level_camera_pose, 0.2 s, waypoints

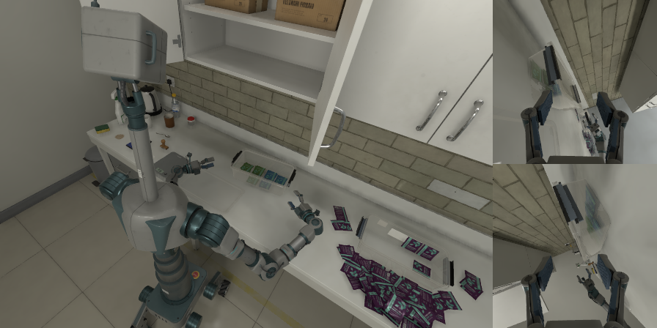R 334 995 843, -35 13 93, -25 94 -23, 70. L -144 972 1083, 91 -7 40, 9 -92 -37, 70. Base. Camera 1120, 5 67 74, 100 -7 0
R584749461465513593475594477070 L464743521591493540509408463070 B500500500

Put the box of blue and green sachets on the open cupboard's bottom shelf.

R589752466474509596484598486070 L471748524589495546507403477070
